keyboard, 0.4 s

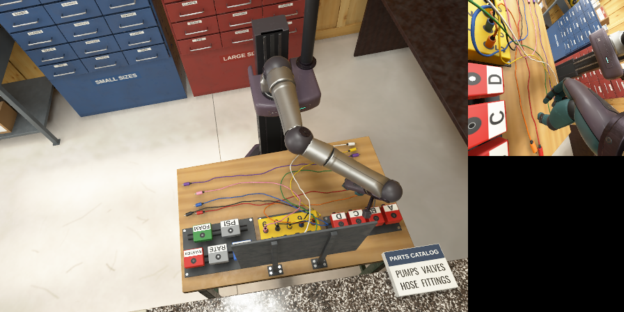R 336 1281 554, 15 97 21, -81 0 58, 12, tips 15 28 124, 15 66 125, 6 44 74, -10 40 66, -22 39 60. Base. Camera 1408, -10 86 50, 99 12 0

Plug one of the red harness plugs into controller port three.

> d59 f19 w38 i7 e26 l10
